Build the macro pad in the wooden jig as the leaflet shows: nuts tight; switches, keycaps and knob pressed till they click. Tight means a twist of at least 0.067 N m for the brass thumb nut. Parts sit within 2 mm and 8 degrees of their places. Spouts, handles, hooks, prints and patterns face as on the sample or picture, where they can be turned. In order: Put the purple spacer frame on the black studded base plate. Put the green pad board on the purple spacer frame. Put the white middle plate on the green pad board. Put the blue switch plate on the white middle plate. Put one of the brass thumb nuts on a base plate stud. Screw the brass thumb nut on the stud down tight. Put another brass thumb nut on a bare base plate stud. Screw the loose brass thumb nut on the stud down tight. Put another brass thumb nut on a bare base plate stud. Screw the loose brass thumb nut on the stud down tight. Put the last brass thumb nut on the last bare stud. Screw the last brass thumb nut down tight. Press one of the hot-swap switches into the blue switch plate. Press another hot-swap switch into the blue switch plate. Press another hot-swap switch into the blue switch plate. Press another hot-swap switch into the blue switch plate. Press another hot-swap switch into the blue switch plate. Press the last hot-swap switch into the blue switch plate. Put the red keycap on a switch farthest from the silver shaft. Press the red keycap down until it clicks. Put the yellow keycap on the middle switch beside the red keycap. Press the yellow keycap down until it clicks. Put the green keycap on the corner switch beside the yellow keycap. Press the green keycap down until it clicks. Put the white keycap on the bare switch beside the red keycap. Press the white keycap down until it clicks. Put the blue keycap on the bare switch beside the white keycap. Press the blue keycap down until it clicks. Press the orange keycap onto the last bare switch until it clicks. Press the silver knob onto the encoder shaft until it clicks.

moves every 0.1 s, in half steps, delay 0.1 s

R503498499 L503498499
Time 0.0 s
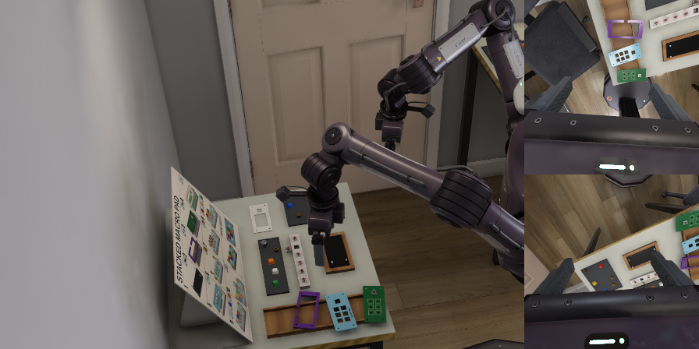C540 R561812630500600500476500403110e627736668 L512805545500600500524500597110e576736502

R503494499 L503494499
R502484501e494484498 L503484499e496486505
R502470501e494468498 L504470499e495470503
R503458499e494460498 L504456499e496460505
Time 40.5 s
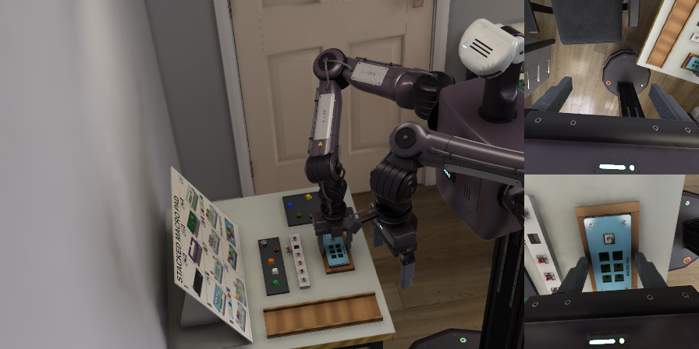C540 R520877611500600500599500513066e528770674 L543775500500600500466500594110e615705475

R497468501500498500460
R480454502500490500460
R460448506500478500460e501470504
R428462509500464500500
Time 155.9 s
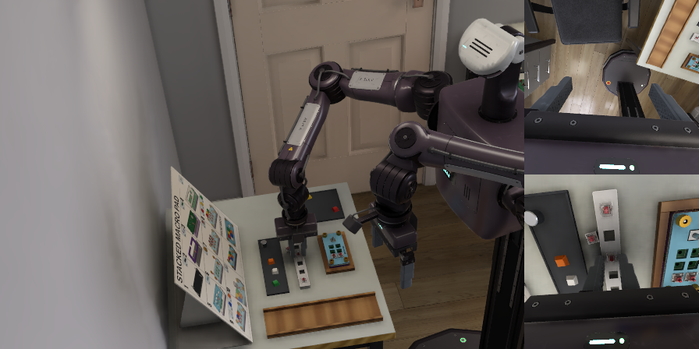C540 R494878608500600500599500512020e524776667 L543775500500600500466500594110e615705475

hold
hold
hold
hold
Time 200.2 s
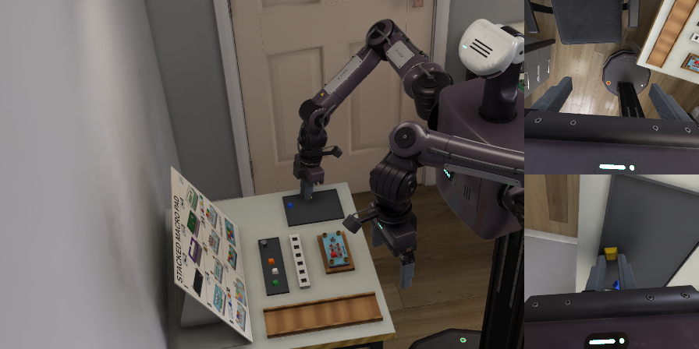C540 R501881670484599493542500409016e566765699 L543775500500600500466500594110e615706475

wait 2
R503496499
R503492499
R503488499
R503482499
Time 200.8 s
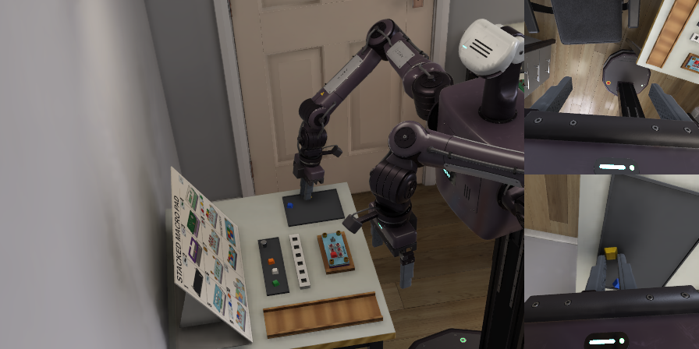C540 R501880670484599493542500409015e566765699 L543775500500600500466500594110e615706475

R503466497499498502500
R506450487499494502500
R514448456500476500500
R520456423500458500500
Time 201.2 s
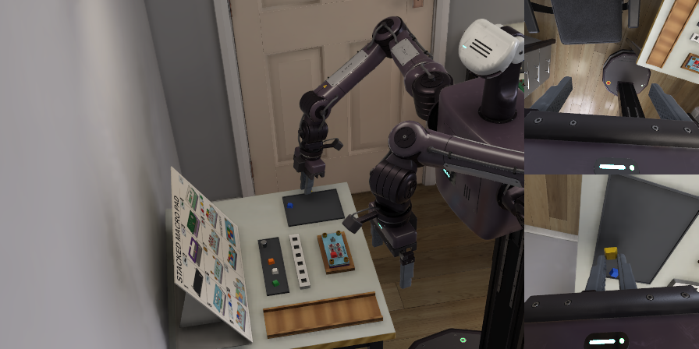C540 R502872667484598492546500411015e570764700 L543775500500600500466500594110e615706475

R525474403500446500500
R528492391500440500500
R529500388500438500500
R531500388500438500500
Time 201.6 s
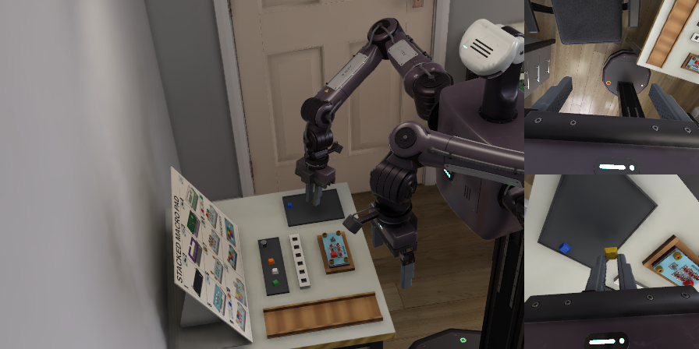C540 R507868645489598486578500438015e567765699 L543775500500600500466500594110e615706475

R531498388500438500500
R531498388500438500500e417516463
R532498393500440500500e413510451
R528500400500444500500
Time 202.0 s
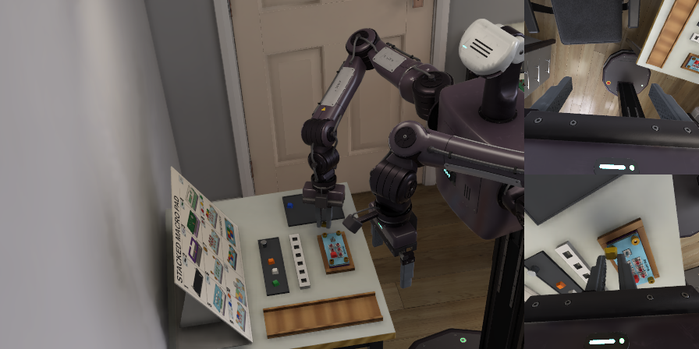C540 R514868621497598483598500482015e551768693 L543775500500600500466500594110e615705475

R523508421500456500500
R518516445500470500500
R509518471500484500500
R504516493
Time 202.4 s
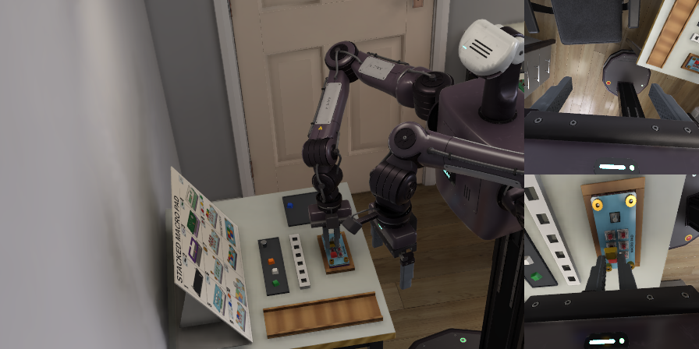C540 R518870605502599483599500512015e536770682 L543776500500600500466500594110e615705475

R502508501
hold
hold
hold
R502502501
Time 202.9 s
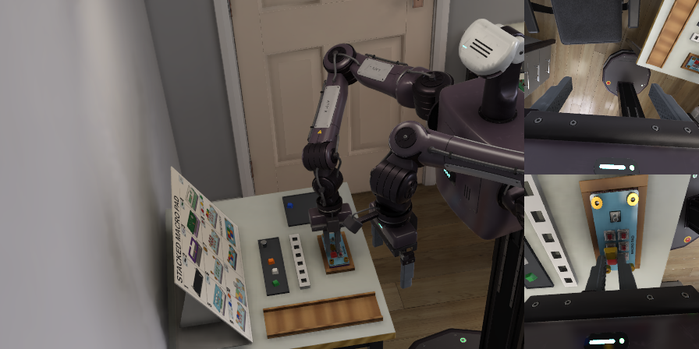C540 R518872605502599483599500513015e535771681 L543775500500600500466500594110e615705475

R502506501
R502506501
R502504501
R504504499
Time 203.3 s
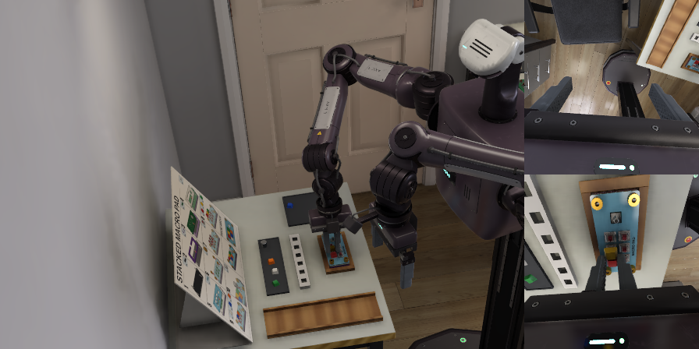C540 R518873605502599483599500512015e535772681 L543775500500600500466500594110e615705475

hold
hold
R502500501
hold
R502500501
